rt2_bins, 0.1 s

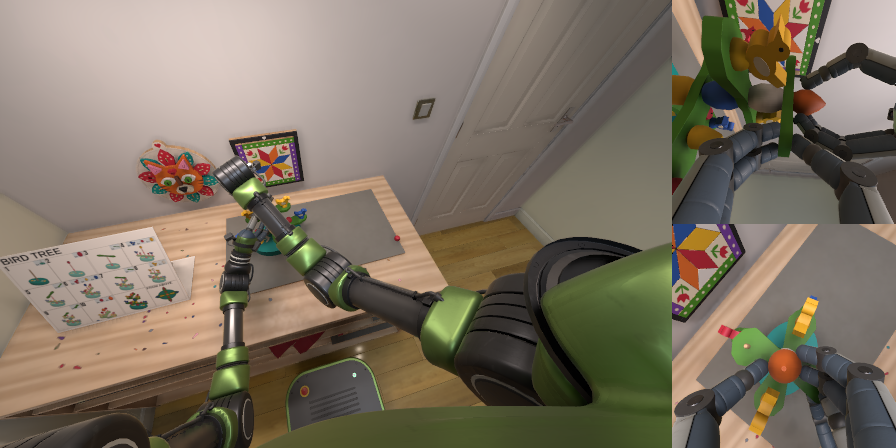R 695 90 271, 28 -31 -91, -74 -67 0, 27, tips 0 -24 144, 12 20 146, -12 22 146. L 637 90 241, 82 -57 0, 0 0 100, 5, tips 0 12 144, 12 -10 146, -12 -10 146. Base. Camera 106 -17 842, 58 -16 -80, -26 -97 0

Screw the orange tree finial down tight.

0 128 127 128 129 127 172 200 128 129 128 128 128 128 128 128 128 128 128 128 128 128 128 255 128 128 128 128 128 128 128 128 128 128 128 128
